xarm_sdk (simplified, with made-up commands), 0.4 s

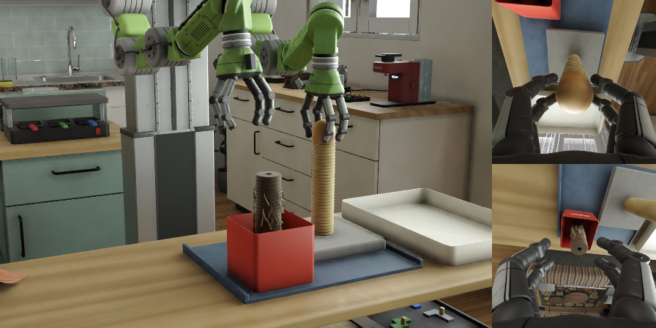R 638 -155 336, 15 2 -99, -8 100 0, 69, tips 19 -43 147, 18 43 146, -18 42 146, -18 -43 147. L 592 84 280, 0 0 -100, -100 3 0, 49, tips 19 33 146, 18 -33 147, -18 -34 146, -18 33 146. Base. Camera 1865 -860 556, -85 49 -22, 50 87 -1
right.set_servo_cartesian([637.8, -155.0, 336.1, 179.7, 8.4, -175.2])
right.set_gripper_position(466)
right.move_thumb(18.7, -42.7, 146.6)
right.move_index(18.4, 42.5, 146.3)
right.move_middle(-18.4, 42.3, 146.5)
right.move_ring(-18.4, -42.6, 146.8)
left.set_servo_cartesian([592.0, 84.5, 280.2, 179.8, 0.1, -91.9])
left.set_gripper_position(331)
left.move_thumb(18.8, 32.5, 146.1)
left.move_index(18.4, -32.5, 146.6)
left.move_middle(-18.4, -33.5, 146.3)
left.move_ring(-18.4, 33.4, 146.3)
base.move(0.0, 0.0, 0.0)

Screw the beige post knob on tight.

right.set_servo_cartesian([637.6, -155.0, 336.1, 179.7, 8.5, -175.2])
right.set_gripper_position(469)
right.move_thumb(18.7, -42.9, 146.6)
right.move_index(18.4, 43.3, 146.3)
right.move_middle(-18.4, 42.7, 146.5)
right.move_ring(-18.4, -43.0, 146.8)
left.set_servo_cartesian([592.0, 84.8, 279.0, 179.8, 0.1, -93.7])
left.set_gripper_position(236)
left.move_thumb(18.1, 25.7, 146.1)
left.move_index(18.4, -24.1, 146.6)
left.move_middle(-18.4, -25.4, 146.4)
left.move_ring(-18.4, 25.2, 146.4)
base.move(0.0, -0.1, 0.0)
